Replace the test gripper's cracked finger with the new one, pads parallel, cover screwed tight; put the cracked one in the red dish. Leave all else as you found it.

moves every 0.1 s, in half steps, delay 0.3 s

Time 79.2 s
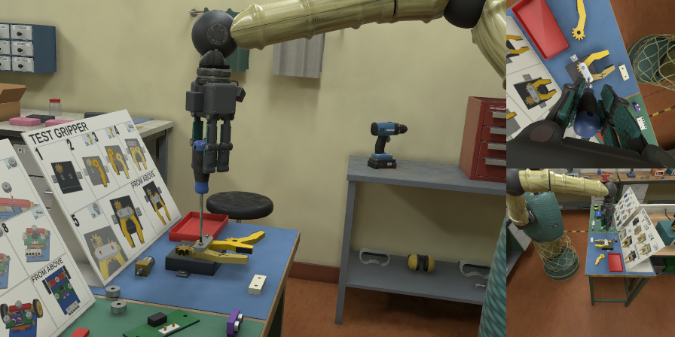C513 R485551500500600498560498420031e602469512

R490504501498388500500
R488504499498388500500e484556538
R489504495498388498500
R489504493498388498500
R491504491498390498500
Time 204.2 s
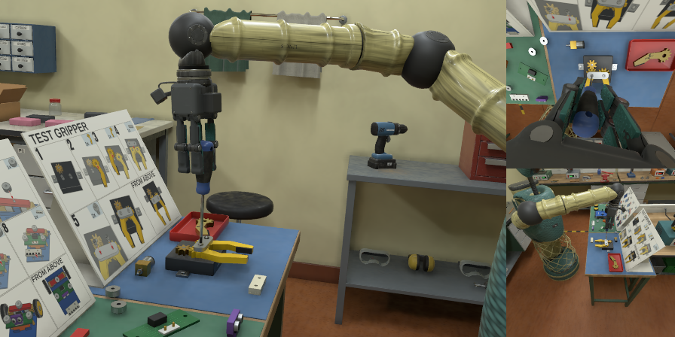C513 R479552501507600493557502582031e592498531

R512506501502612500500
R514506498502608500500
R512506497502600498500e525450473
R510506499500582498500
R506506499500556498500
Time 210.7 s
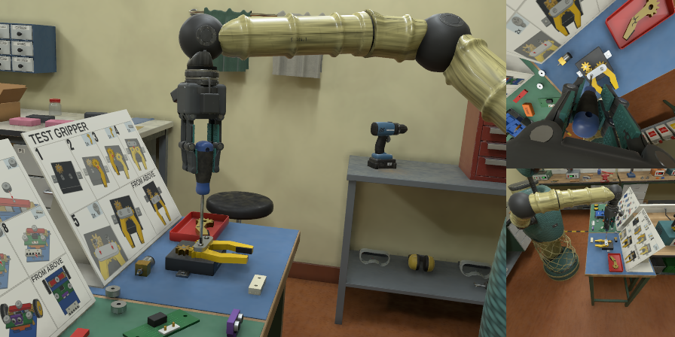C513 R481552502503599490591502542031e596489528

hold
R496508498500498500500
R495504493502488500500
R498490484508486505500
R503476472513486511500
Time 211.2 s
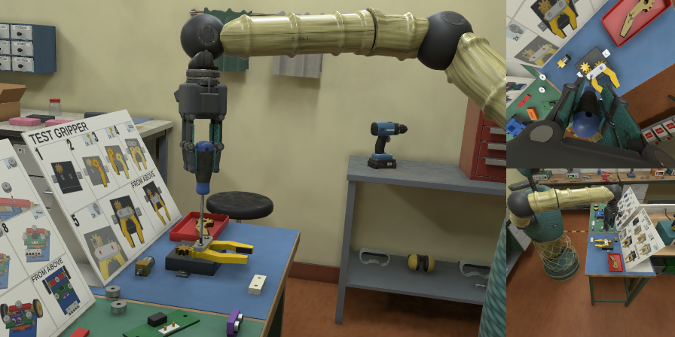C513 R481552502502599490593502537031e597489528

R509478453524480523500
R517496435533472530500
R518510426537468532500
R518512426537468532500
R520514426537468534500e534450467
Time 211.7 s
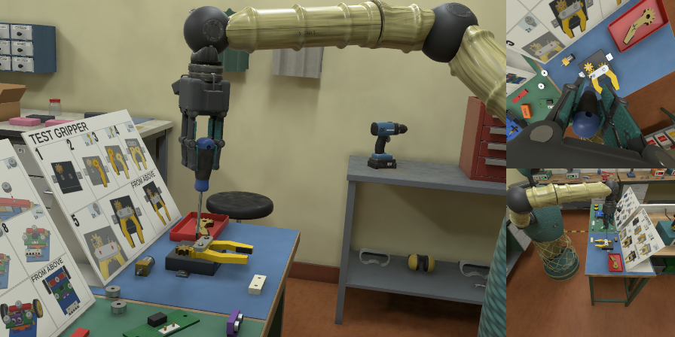C513 R481549496495600501587503549031e599483525

R520518426537466534500
R520528430537466534500
R517538435535468534500
R514552445529468531500e494472463
R510566459523470529500e484480466
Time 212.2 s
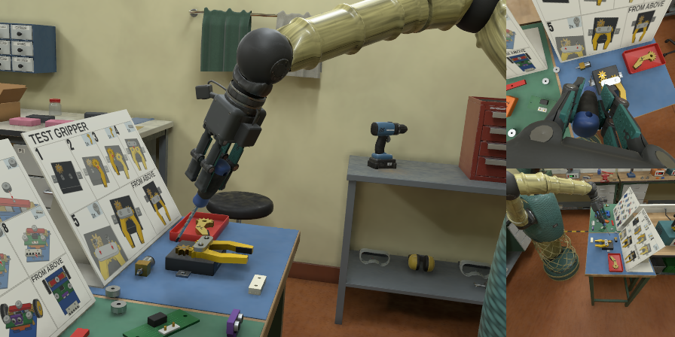C513 R486553477460587528566506575031e609468516

R507580471517470528500e468512495
R505590474513470526500
R506586485508478519500
R505572492503488510500
R509558495502496504500
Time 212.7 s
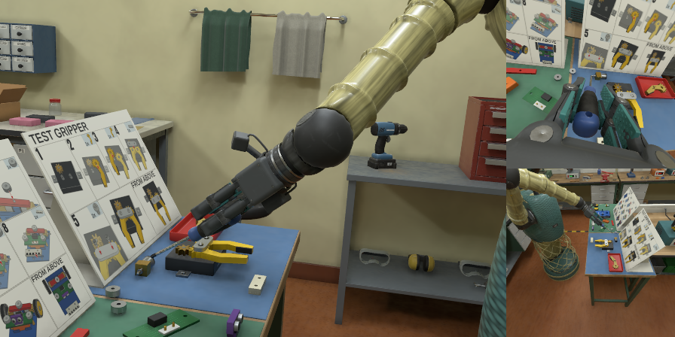C513 R490566464431565533543500590031e606463508

R513552493
R517554496e469532511
R512552497e473530509
R508544499e477528508
R504534498e479522504
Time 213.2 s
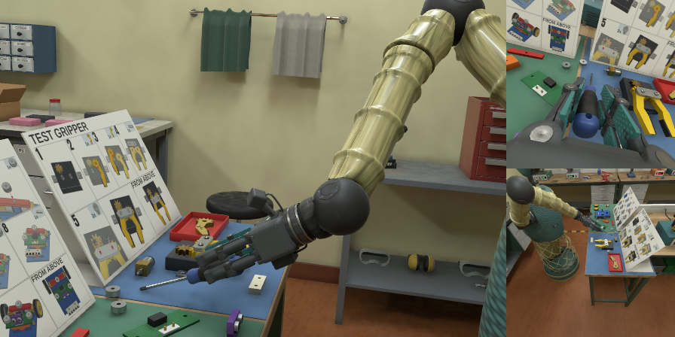C513 R492586460420554526531500595031e595478517

R502524500e488514503
Re496504502
hold
hold
R500502498500500500521
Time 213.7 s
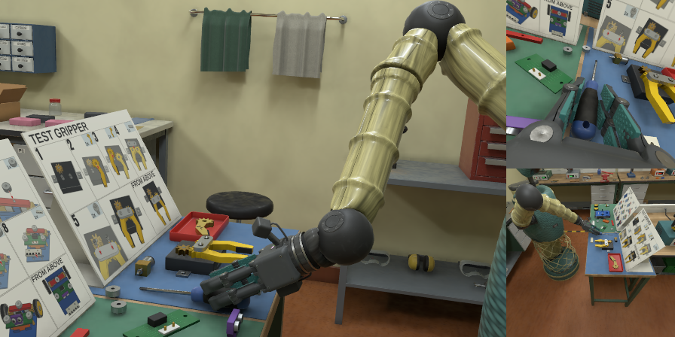C513 R494597460420554526531500595031e589485519

hold
hold
hold
R500498500
hold
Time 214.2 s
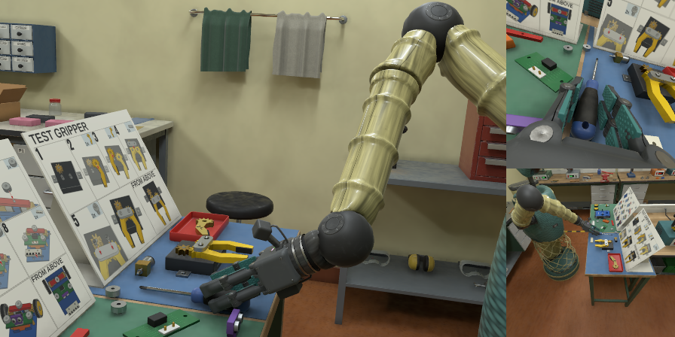C513 R494597460420554526531500595047e588485519

hold
R500496500
R504480498
R510460497
R517442494e544450485
R521434492500500498500
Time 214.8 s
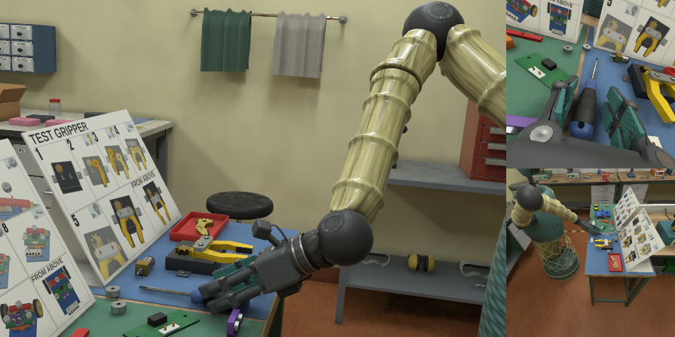C513 R494597460420554526531500595052e589485519

R529430489498500498500
R540432488498500498500
R548436485498500496500
R548440483
R538452486e557454478
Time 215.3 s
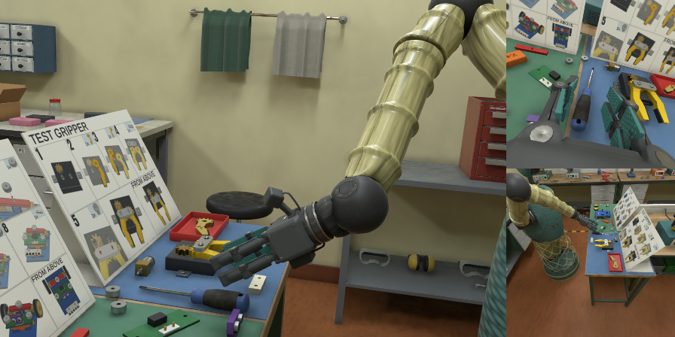C513 R499582458420555526531500595052e601473516

R527468491500500498500e540466480
R513482495
hold
hold
R500502500
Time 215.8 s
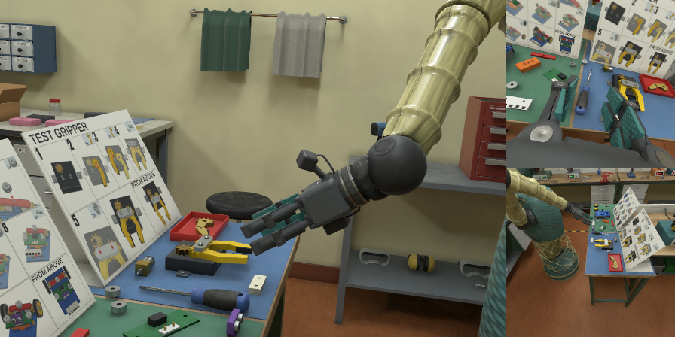C513 R511568455422557525530500595052e617460511

hold
R500500500
hold
hold
hold
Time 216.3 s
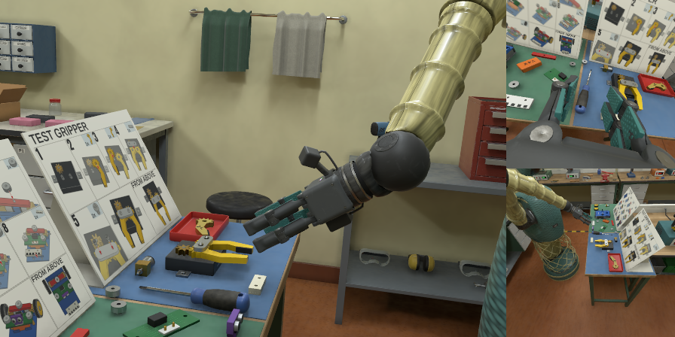C513 R511567455422557525531500595052e618460511

hold
hold
hold
hold
hold
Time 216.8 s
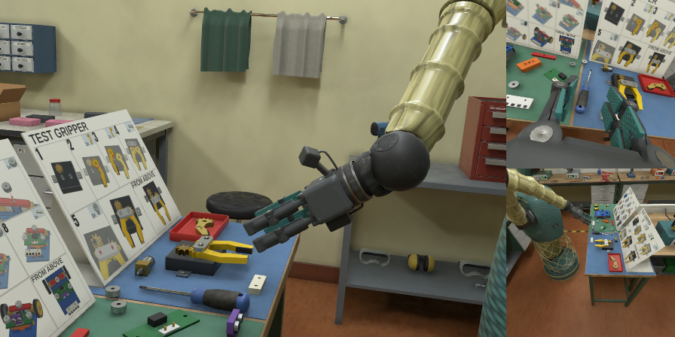C513 R511567455422557525531500595052e618460511

done
